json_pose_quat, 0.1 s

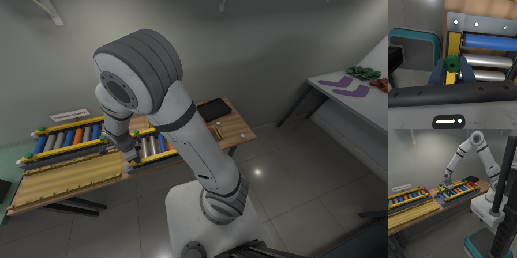R 355 326 121, 0 0 -100, 97 23 0, 29. Base. Camera -5 129 740, 59 -17 -79, -28 -96 0
{"arm": {"position": [0.355, 0.326, 0.121], "rotation": [0.000, 0.622, 0.783, 0.000], "gripper": 0.029}, "base": [0.000, 0.000, 0.000]}

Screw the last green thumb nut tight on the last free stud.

{"arm": {"position": [0.355, 0.326, 0.114], "gripper": 0.019}, "base": [0.000, 0.000, 0.001]}
